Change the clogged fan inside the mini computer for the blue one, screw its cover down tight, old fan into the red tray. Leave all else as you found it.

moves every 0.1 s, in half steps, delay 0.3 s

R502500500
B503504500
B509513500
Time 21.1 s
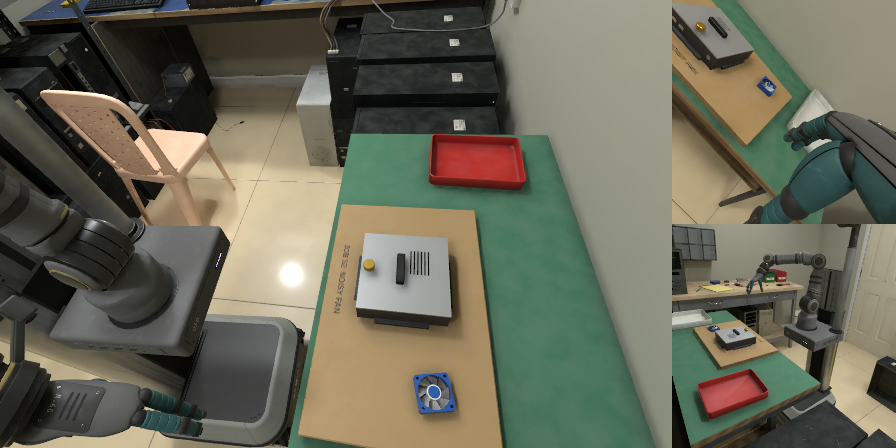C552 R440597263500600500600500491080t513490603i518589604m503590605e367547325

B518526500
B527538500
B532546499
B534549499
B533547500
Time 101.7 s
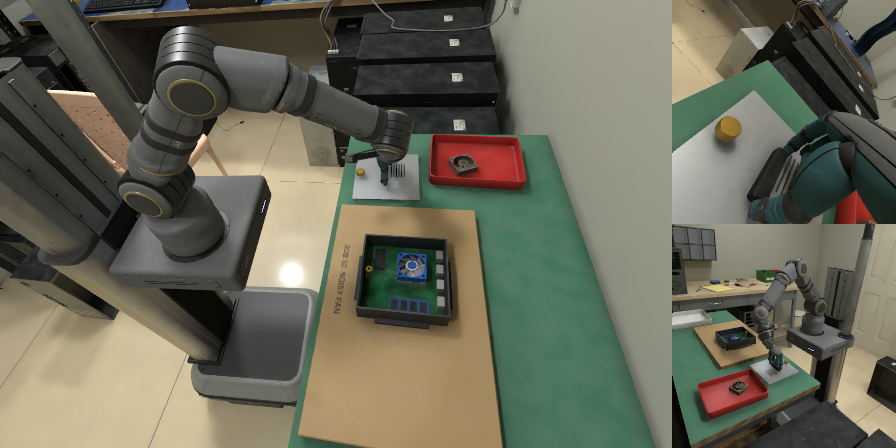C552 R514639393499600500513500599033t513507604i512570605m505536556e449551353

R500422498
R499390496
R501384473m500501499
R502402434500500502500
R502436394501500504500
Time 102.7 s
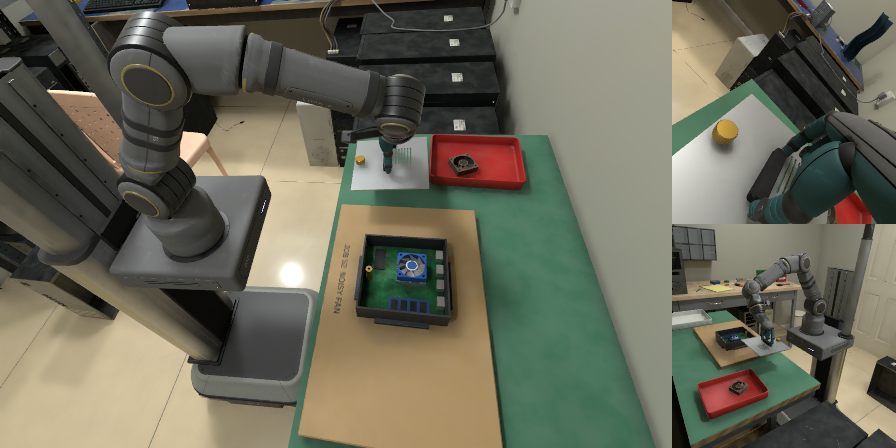C552 R515616377499600500513500599034t512507604i512570605m505537553e441545350

R503500351500502506500
R503500351
R504502353500502506500
R503504357
R502518380499502504500
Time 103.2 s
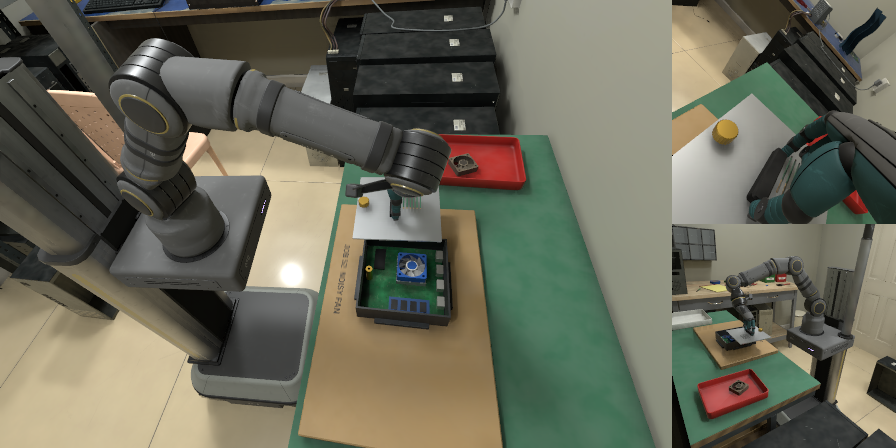C552 R515616347495600500514500599034t512507604i512570605m505537553e443549341

R500536419
R500542459
R500530485
hold
hold
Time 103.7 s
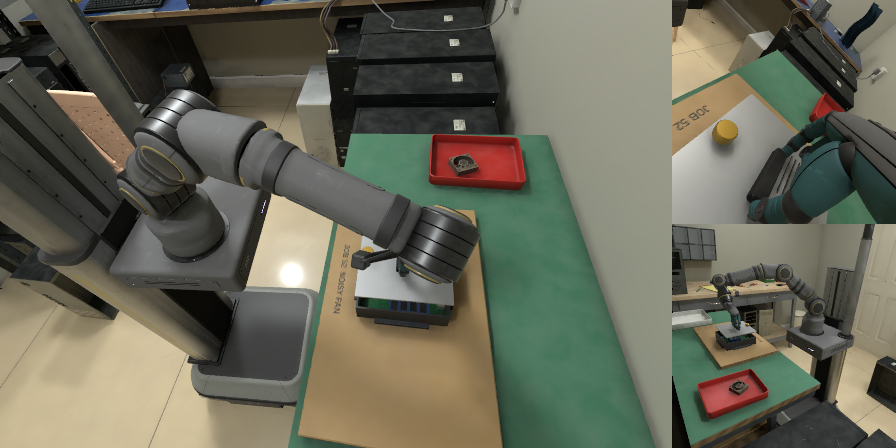C552 R515619322492600501515501599034t512507604i512570605m505537553e449558331

hold
hold
hold
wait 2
R498498500
hold
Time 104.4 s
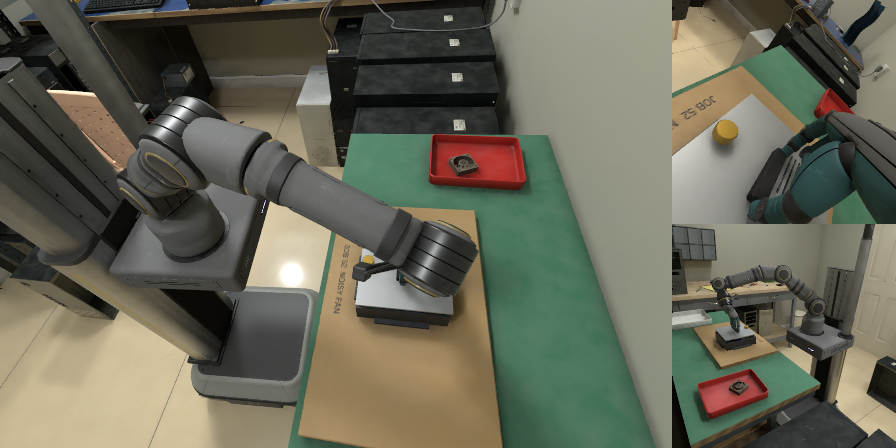C552 R515622321492600500516501599034t512507604i512570605m505537553e450560329

hold
hold
R502504500
R502510500502500501500
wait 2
R500500500
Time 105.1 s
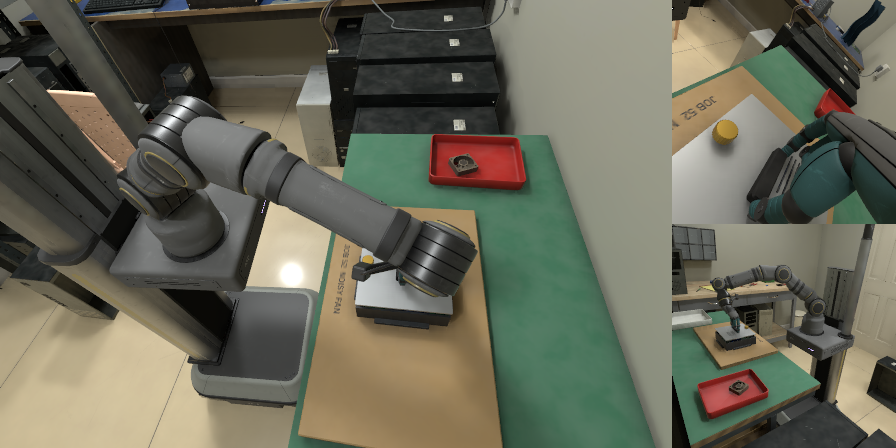C552 R515623321492600500516501599034t512507604i512570605m505537553e450560329

hold
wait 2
R500500500498502500500
hold
R500502500
R500502500500500500500
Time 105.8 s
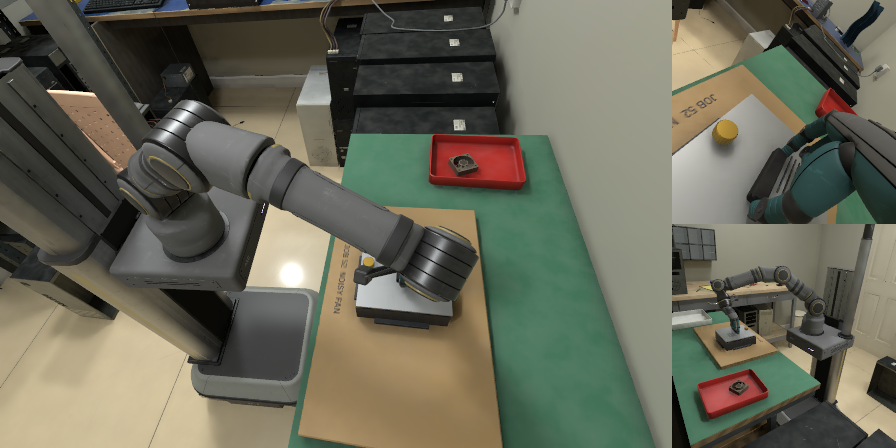C552 R515624321491600501516500599034t512507604i512570605m505537553e450561329

R500502500
hold
R500500500
hold
hold
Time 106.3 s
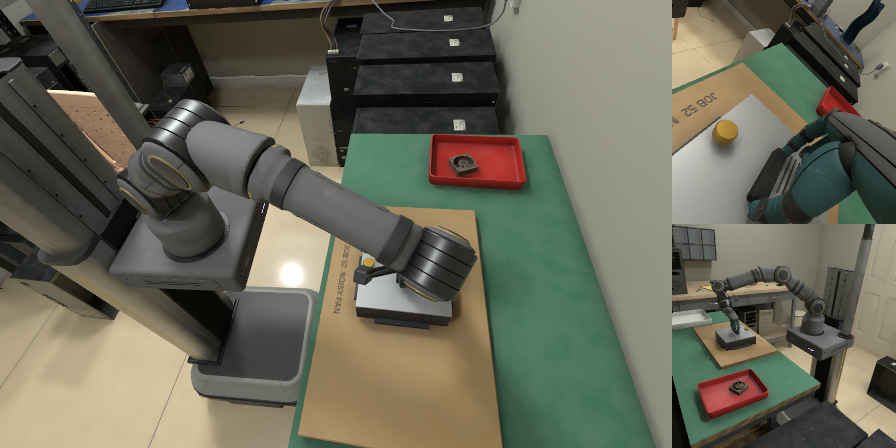C552 R515625321491600501516501599034t512507604i512570605m505537553e450561329

R498500500
R498502500502500500500
R498504500
R498504500
hold
R500502500
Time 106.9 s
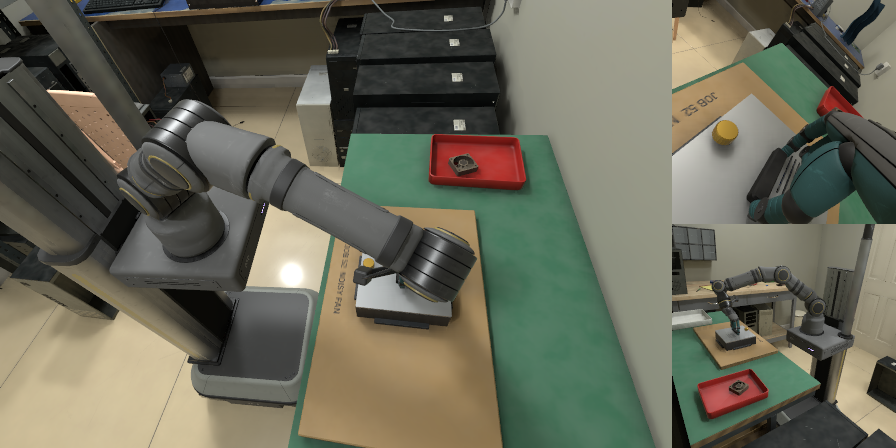C552 R515625321491600501516500599034t512507604i512570605m505537553e450561329

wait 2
Rt502516499i502483498
Rt500506500i500494500
Rt500499500i500501500
Rt500499500i500501500
Rt500498500i500502500
Rt500498500i500502500
Rt500495500i500506500m500500501
Rt500493500i500508500m500499505
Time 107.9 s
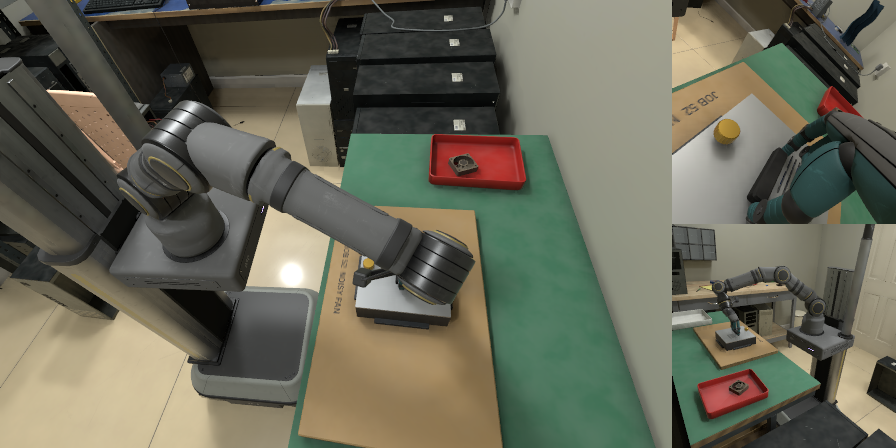C552 R515626322491600502516500599037t513505604i512572605m505537553e450561329

Rt500495500m500498506
Rm500499506
Rm500500505
hold
R500496500500500498500
R498482500499500494500m500501501
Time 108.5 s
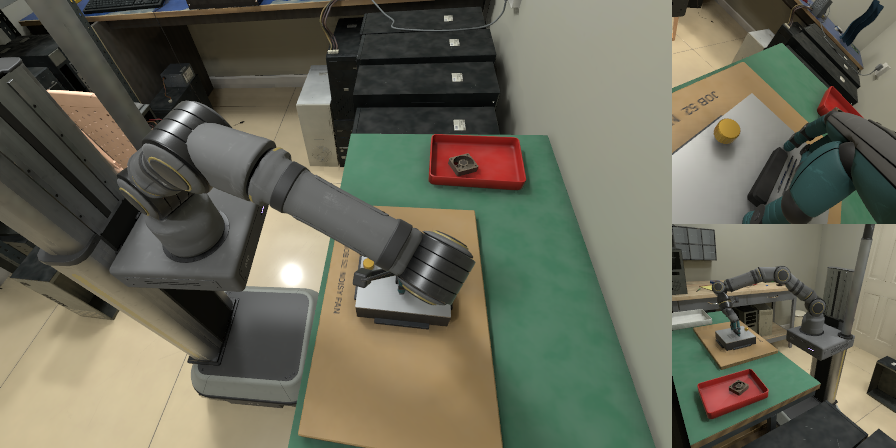C552 R515626322491600502516500599047t512498604i512580605m505536558e450561329

R498468500498500490500
R498458499497500488500
R498458499499500488500
R498470499499500490500
R500482500
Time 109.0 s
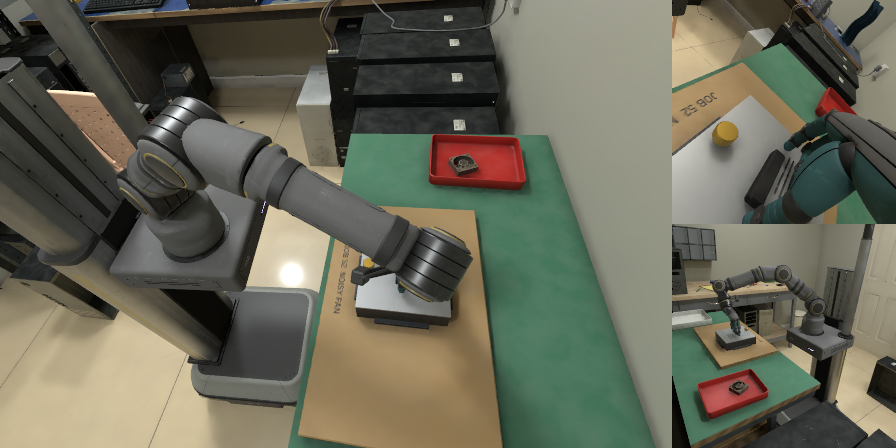C552 R515624322494600501516500599048t512498604i512580605m505537562e449559329

hold
hold
hold
hold
Ri501500500m500500501
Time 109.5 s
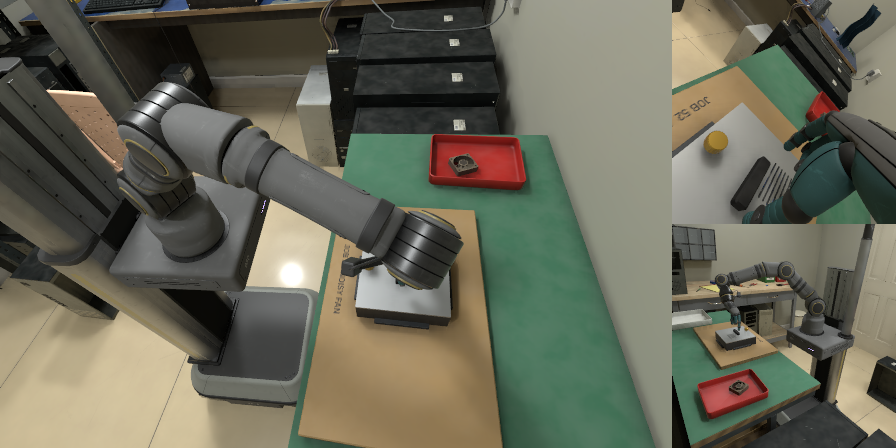C552 R515618321500600500516500599048t512498604i512580605m505537562e446556330

Rt500498500i502503500m499500510
Rt500495500i505506500m499508528
Rt500493499i506508499m499532540
Rt500493499i506506499m501552533
hold
Rm501528502
Rm500510499
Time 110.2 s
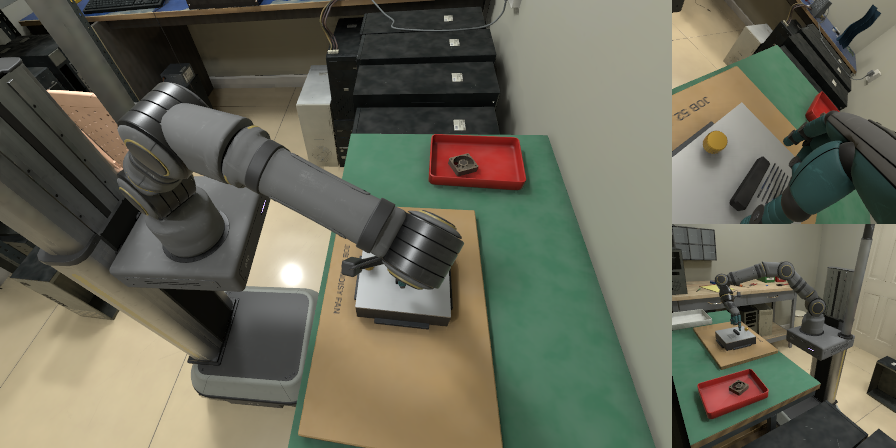C552 R515618321500600500516500599059t512494604i516587605m504543589e446556330

hold
R490500501500478500500t500510501i500495501m500494500
R474500503500442500500t500515501i500489501m500488500
R458500506500408500500t500515501i500488501m500488500e528526505
R450500506500386500500t500512500i500488500m500488500
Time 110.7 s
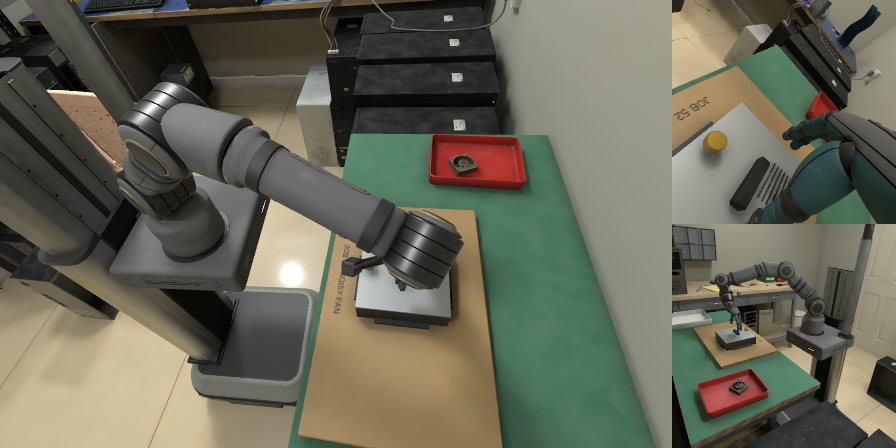C552 R515618321500600500516500599080t512489603i520589604m505590605e446556330

R446500507499378502500t500513500i500489500m500488500
R448502507499374502500t500512500i500489500m500488500
R456508505500390502500t500507500i500489500m500489500
R468518504500418502500t500504500i500495500m500495500
R480528503500446502500t500499500
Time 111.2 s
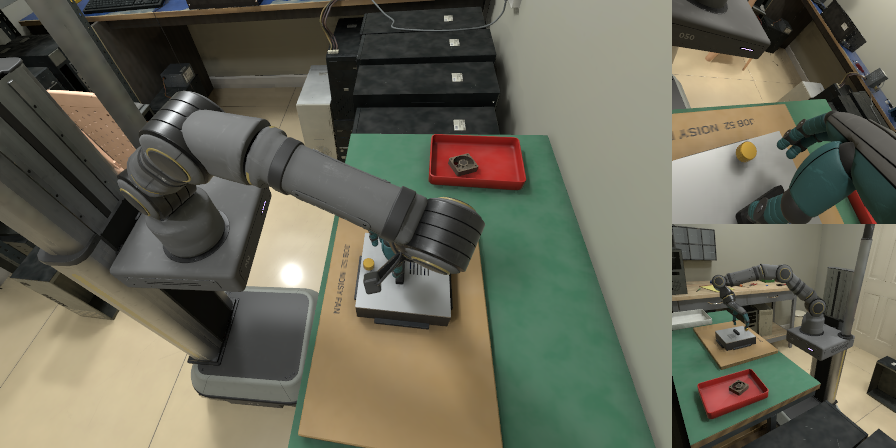C552 R507618323501600500459500591052t512508604i520573606m505573605e450560331

R490532501500468502500t501505499i500498499m500498499
R496528501500480500500t500501500i500497500m500498500
Rt500504500i500497500m500497500
R500508500t501511498i499494499m500494499
Rt500499500i500499500m501500500
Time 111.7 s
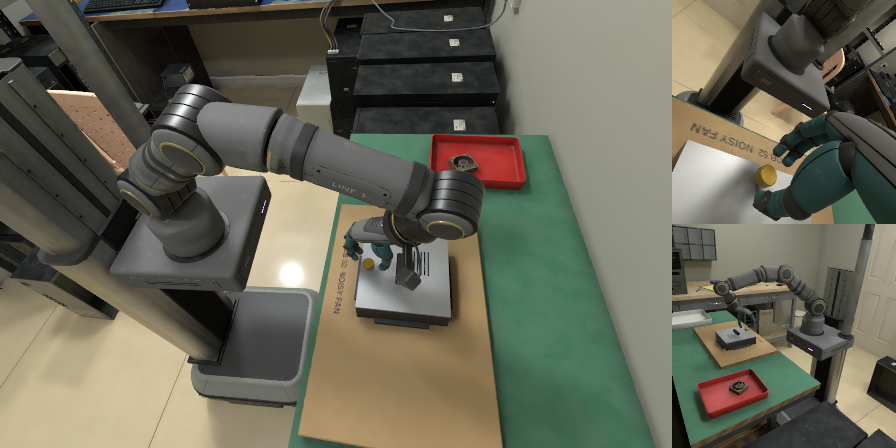C552 R501622324500600500417500555035t513516604i520564605m505564605e452560334

Rt500497500i500501500m500501500
hold
Rt500501500i500498500m500498500
Rt500504500i500496500m500496500
Rm500496500
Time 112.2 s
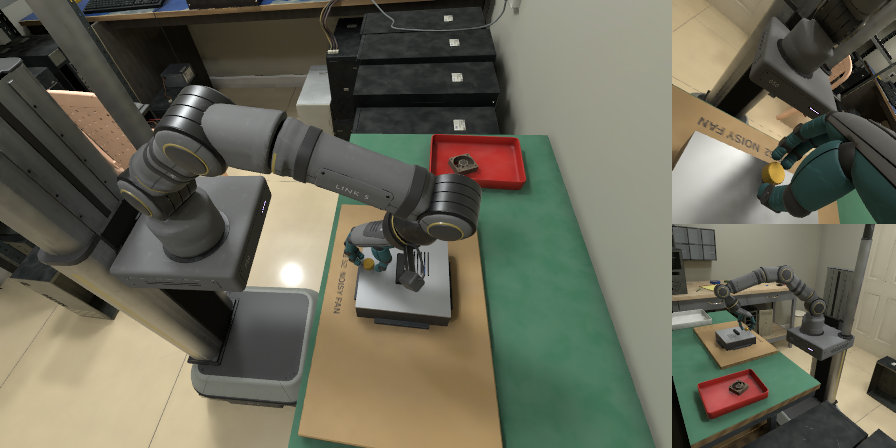C552 R501625324500600500414500551027t513520604i520560605m506560605e452560335

Rt500503500i500496500m500496500
Rt500503500i500496500m500496500
Ri500496500m500496500
Rt500503500i500496500m500496500
Rt500503500i500495500m500496500
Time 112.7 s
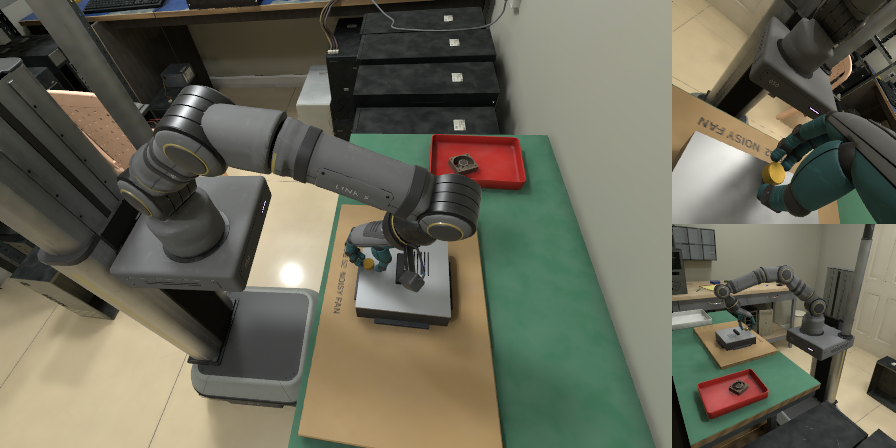C552 R501625324500600500414500552022t513522604i520557605m505557605e452560334

Rt500503500i500499500m500495500
Rt500501500i500501500m500501500
Rt500508498i499495498m500496498
Rt501517494i498490497m499492496
Rt501517494i498489497
Rt501517494m500491496
hold
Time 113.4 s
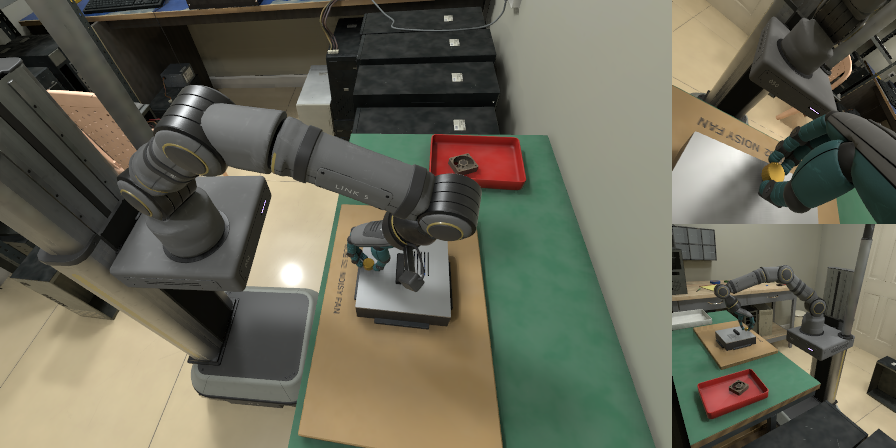C552 R501625324500600500414500552014t513526604i520552605m505552605e452560335

Ri499489496
R500498500500504500500t502517494
R500498498500522500500
R500500498500544500500
R500500498500560500500
R500500498500566500500t502519493m499491496
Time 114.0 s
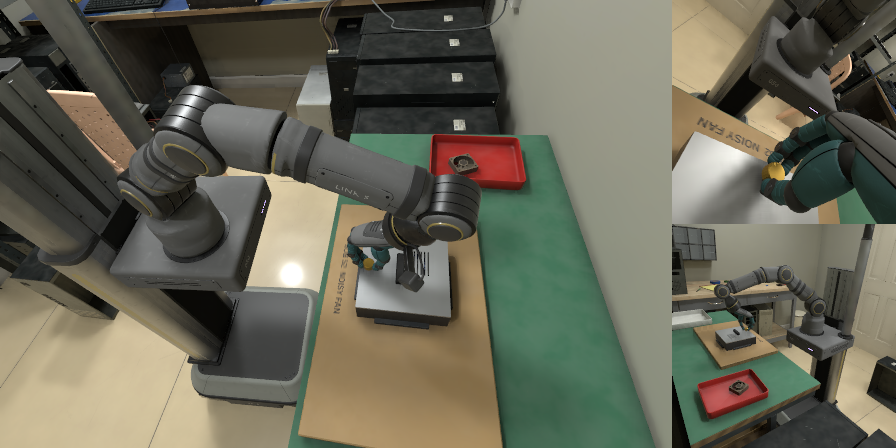C552 R501625324500600500415500552012t513526604i520551605m506551605e452560334

R500498500500568500500t503520492m499490495
R500500500500572500500t504522491i497489496m499489495
R500500500500588500500t504523491i497488496
R500500500500606500500
R500498500500622500500t504524490i498487495m498488495
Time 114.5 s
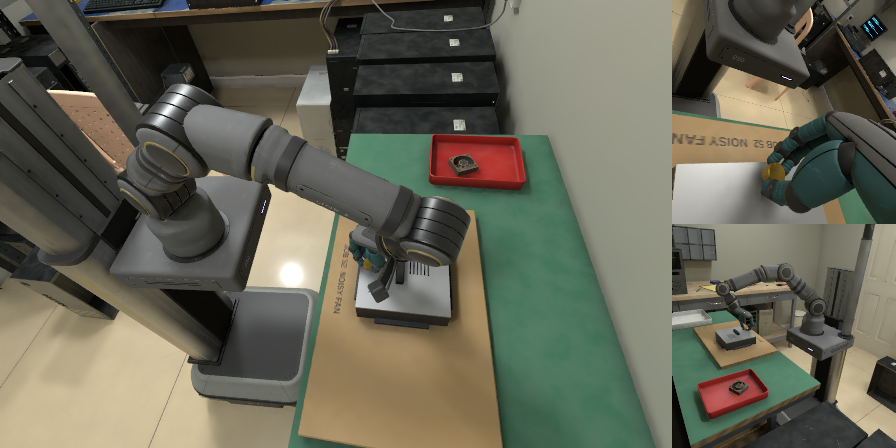C552 R501625324500600500443500582011t512527604i521551605m506551605e449558332

R500498500500632500500
R500498500500638500500m499489495
R500500500500638500500
R500500500500638500500
R500500500500638500500
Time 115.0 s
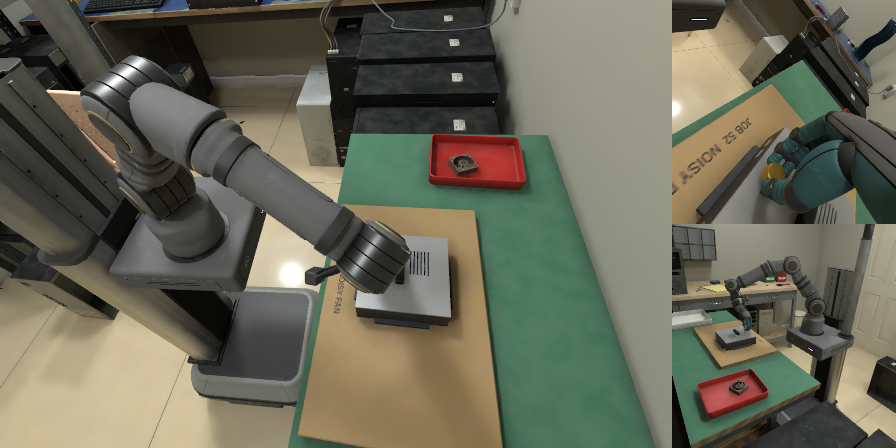C552 R501625324500600499518501598011t513526604i520550605m504550605e439549333

R500500500500638498500
R500500500500636498500
R500500500500616498500
R500500500500592500500
R500500500500574500500
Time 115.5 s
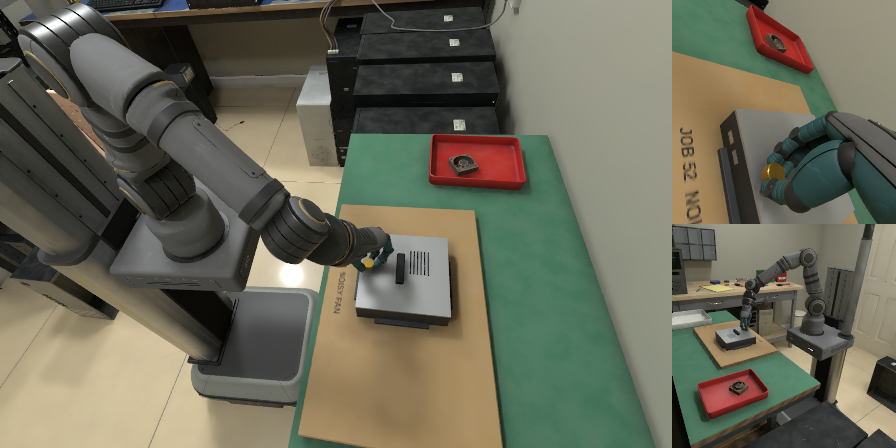C552 R501625323499600500592501540011t513526604i521550605m505550605e423539345

R500500500500566500500
R500500502498562500500
R500500502498558500500
R502500501498556500500
R502500501500556500500
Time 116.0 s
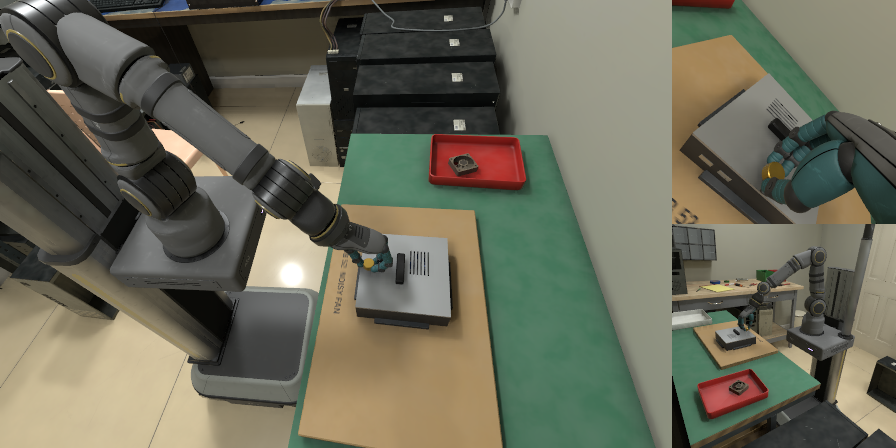C552 R501625323499600501597501477011t513527604i521551605m505550605e415536354

R502500501498558500500
R502500501498574500500
R502500500496594501500
R502498500496616501500
R504498499496630501500
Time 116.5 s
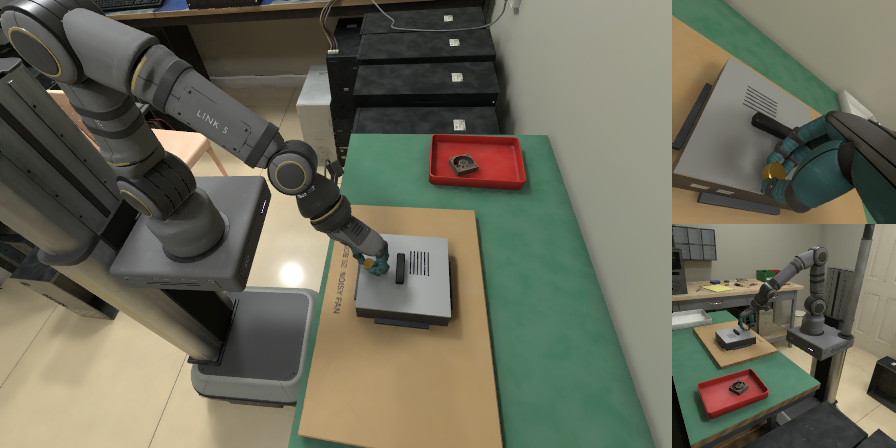C552 R501625324499600501580501440011t512527604i521551605m505551605e414536355

R504498499496636501500
R504500499496638501500t505524490
R502500500496638501500
R502500500498640500500
R501500498499640502500
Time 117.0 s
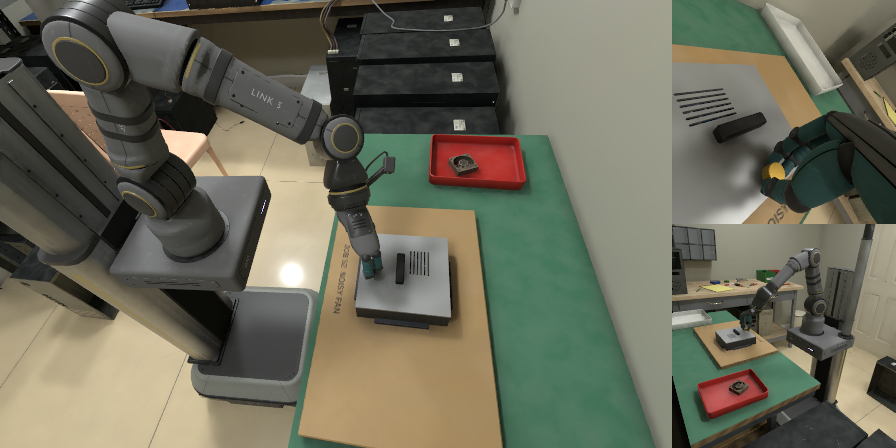C552 R501625324500600501510501400011t513527604i521551605m505551605e425538353

R501500498499640502500
R501500498499640502500
R501500498500638502500t505523490
R501498498500616502500t502511496i498494498m500495498
R501498498500582502500t499500500i499500500m500500501
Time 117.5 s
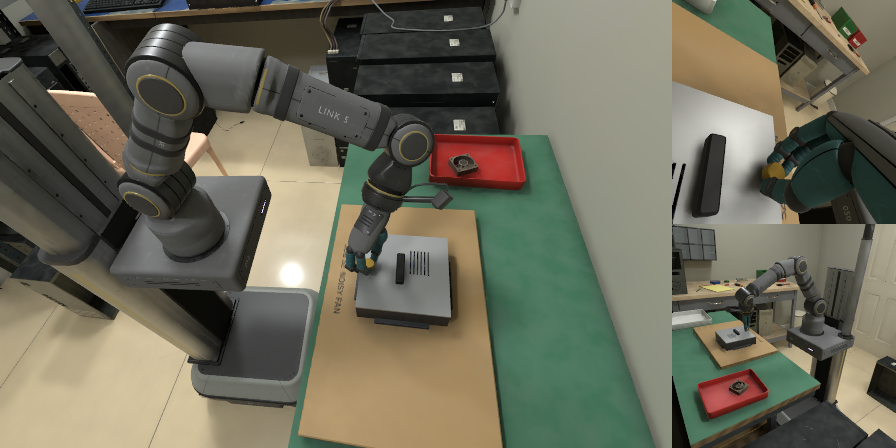C552 R501625324501600500423501437011t513527604i521551605m505550605e445548349

R501498498500546502500t500499500i500501500m500501500
Rt500499500i500502500m500502500
Rt501498500i500502500m500502499
Rt501497500i500503500m500503500
Rt500492500i500509500m500509500
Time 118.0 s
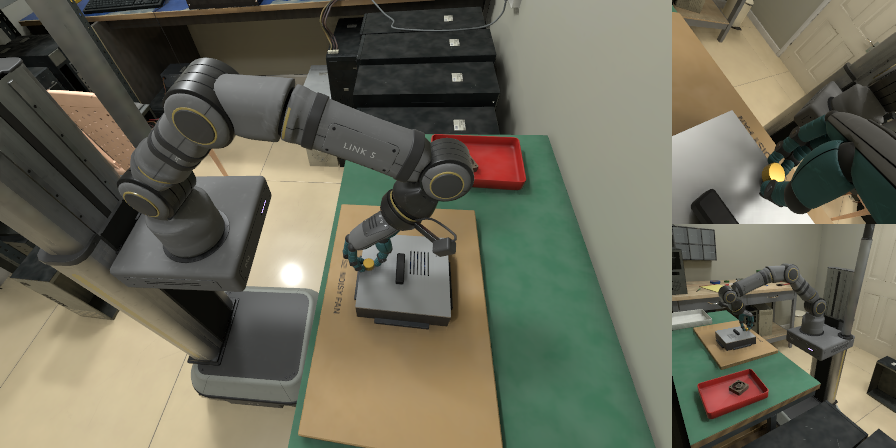C552 R501625324500600500400500497015t512525604i520552606m505552606e453557345

Rt500493500i500508500
R500500500m500506500
hold
R500500500500490500500
R500500500500450500500e487482507
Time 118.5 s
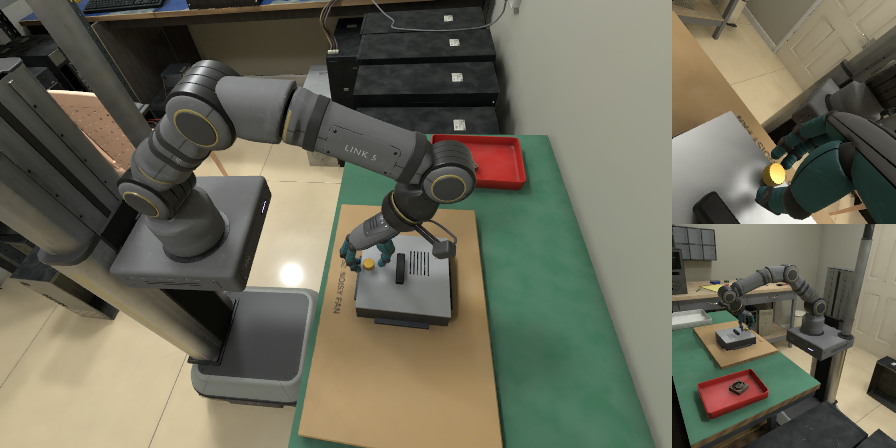C552 R501625323500600500400500499030t513518604i520561606m505561605e454557344

R500500500500408500500
R500498500500374500500
R500498500500362500500
R500498500500358500500
R500498500500356500500
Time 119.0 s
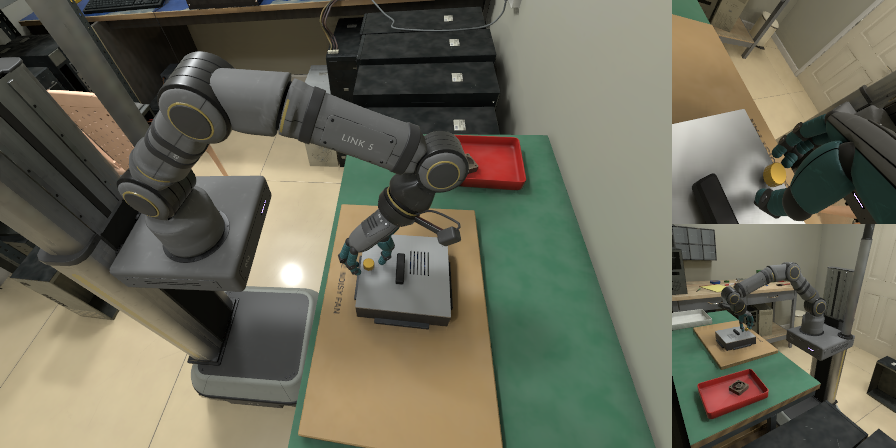C552 R501625323500600500405500469032t513517604i520562606m505562605e452555345

R500498500498356500500
R498498500498356500500
R498498500498356500500
R498498500500358500500
R500500500500362500500
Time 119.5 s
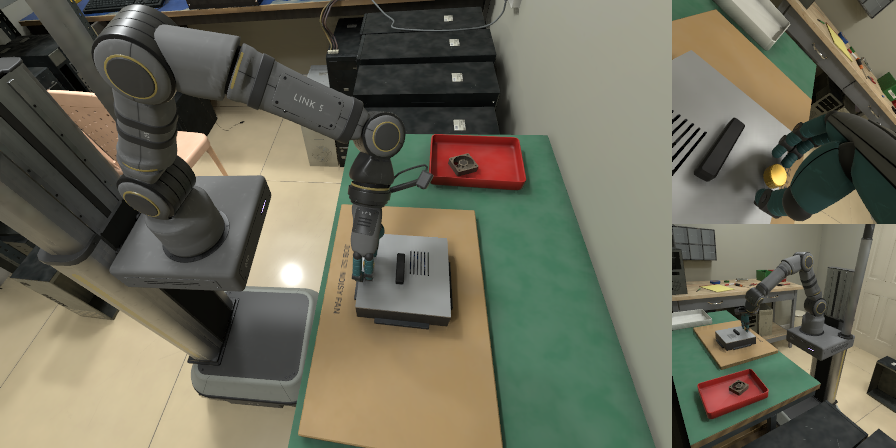C552 R501625323500600500475500403032t513517604i520562606m505562605e437543351

R498500500502368500500
R500500498502390500500
R501496498501414498500
R503496495500432498500
R503496495500440498500
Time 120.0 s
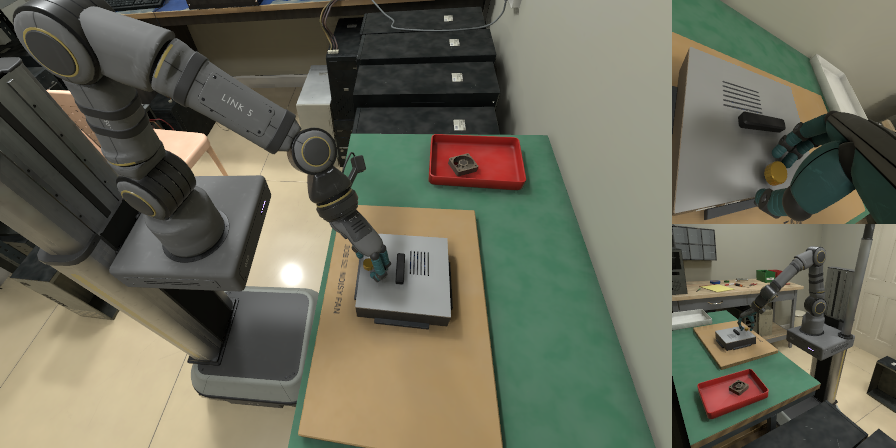C552 R500625324499600501567501426032t513517604i520562606m505562605e418536355

R503498495500442498500
R501500496500442500500
R503500497500438500500
R504498499500434498500
R504498501501432498500
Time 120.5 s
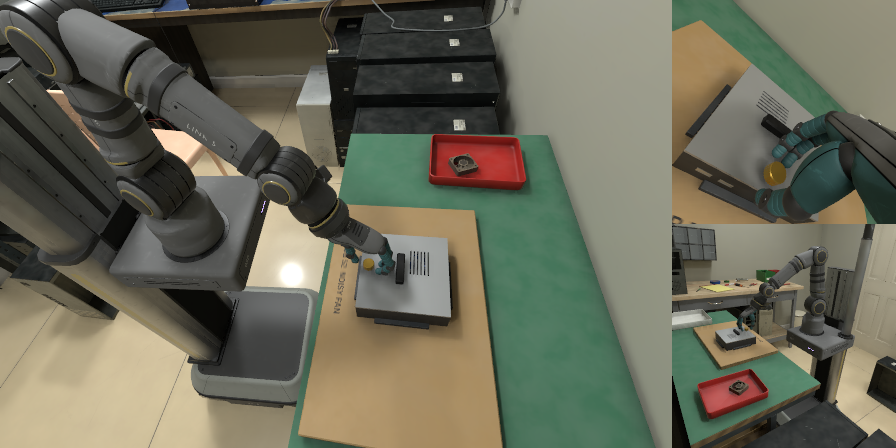C552 R500625324499600500594501465032t513517604i520562606m505562605e414536355

R504498501501416498500
R504498499501394498500
R504498499500372498500
R501500498500362498500
R500500498502356500500e578544426
